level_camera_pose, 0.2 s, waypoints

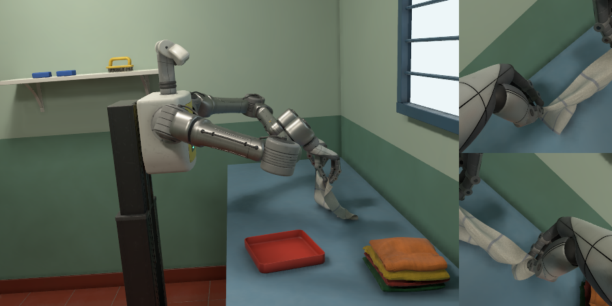R 337 498 1648, 0 100 0, 99 0 14, 0, tips 18 46 132, 25 62 135, 7 61 135, -11 57 131. L 336 499 1841, 1 100 0, -100 1 9, 0, tips 18 -48 132, 25 -61 135, 6 -58 134, -11 -55 131. Base. Camera 1482, -2 22 98, 100 7 0
R584625662500600500599500514000t500500500i500500500m500500500r500500500 L584625710501600500400501509000t500500500i500500500m500500500r500500500 B500500500

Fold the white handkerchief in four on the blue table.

R579629662500600500599500514000t500510496i499493497m500496498 L579629710500600500400500509000t500490496i498509497m500503499
